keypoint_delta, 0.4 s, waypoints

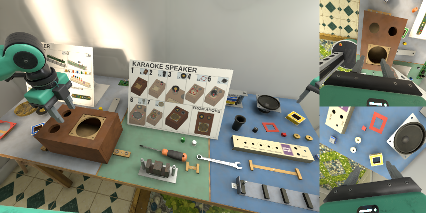R 645 489 456, 0 100 -1, -50 1 86, 80. L -313 375 334, -2 100 1, 22 0 98, 50. Base. Camera 601, -1 73 69, 100 1 0

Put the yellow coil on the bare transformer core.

R505568503500500501503499503 L420500528507500500507500500 B500500500
